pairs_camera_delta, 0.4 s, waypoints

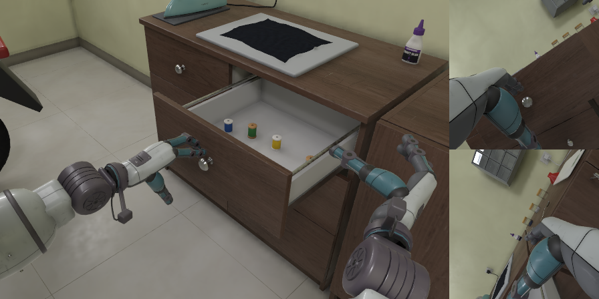R 265 0 689, -26 -65 72, 96 -10 26, 119, tips 21 -14 152, 30 130 154, 6 130 155. L -101 61 955, 46 33 83, -54 84 -3, 119, tips 21 14 152, 30 -130 154, 6 -130 154. Camera 700, 0 -80 -60

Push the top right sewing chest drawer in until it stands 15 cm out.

R: position x=+0 y=+0 z=+0 | L: position x=+4 y=+0 z=+4 rotation rx=+0.4 ry=+0.4 rz=-0.4 thumb thumb_x=+0 thumb_y=+0 thumb_z=+0 index index_x=+0 index_y=+0 index_z=+0 middle middle_x=+0 middle_y=+0 middle_z=+0
